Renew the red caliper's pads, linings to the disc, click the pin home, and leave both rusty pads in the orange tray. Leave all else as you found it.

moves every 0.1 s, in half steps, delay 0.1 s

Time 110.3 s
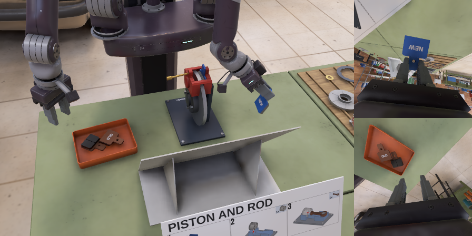C546 R421654397490599503454498411038e436543439 L578653426573568497495509600023e537552455

L429428523505490484500
L424430527505490484500
L422432529507490484500
L420434529507488484500
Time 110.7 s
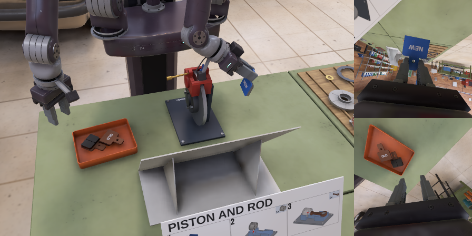C546 R421654397490599503454498411038e436543439 L562638431581558505490506599023e524545462

L418438530507488484500
L414440530507488484500
L412444532509486483500
L410452532513484483500
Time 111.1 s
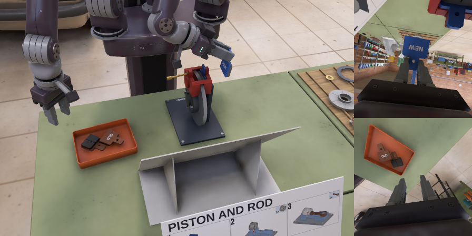C546 R421654396490599503454498411038e436543439 L542624437587548515482502598023e514544467

L414464532515482485500
L429496525509488485500
L447528520503494488500
L471554512497500492500
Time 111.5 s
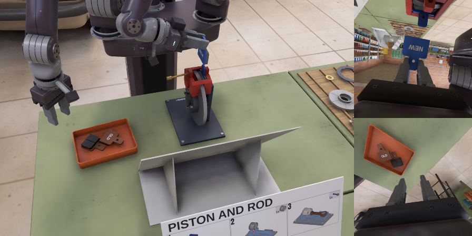C546 R421654396490599503454498411038e436543439 L524620443589537526473497596023e503549467

L488566507494504494500
L500554504
L502534502
L502516502
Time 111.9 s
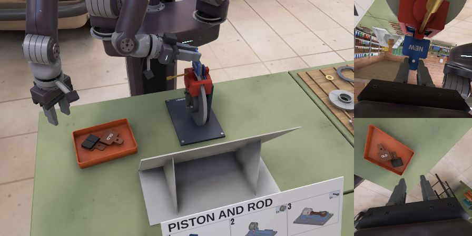C546 R421654396490599503454498411038e436543439 L521632444591534525474500596023e495558463

hold
hold
hold
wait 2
R504498502 L504498504
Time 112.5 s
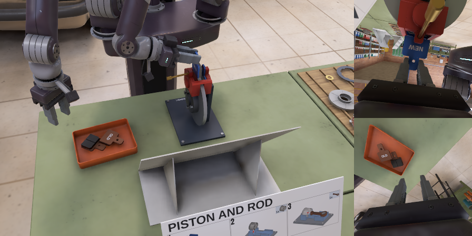C546 R421654396490599503454498411038e436543439 L521633444591534525474500596023e495559462

R506498504
hold
L502498502
hold
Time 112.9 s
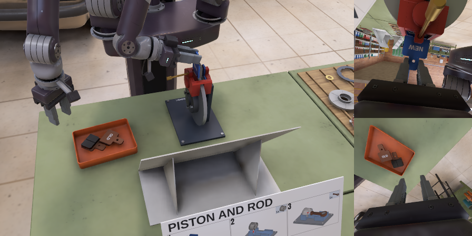C546 R422654397490599503454498411038e437543439 L522633444591534525474500596023e495559462

L500500502
L496500502
L492500503
L492502503
L492504503500498502500
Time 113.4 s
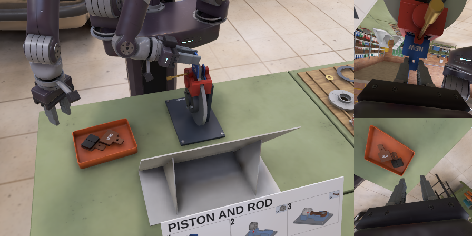C546 R422654397490599503454498411038e437543439 L520634444591534525474500597023e494560462

L496506502
L500508502
L502508502
L502508502
